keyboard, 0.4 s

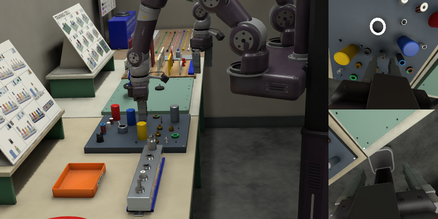R 127 493 1788, 0 100 0, 51 0 86, 94. L -111 597 1553, 0 100 0, 1 0 100, 30. Base. Camera 648, -2 35 94, 100 6 0

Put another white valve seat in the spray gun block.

L> d1 f13
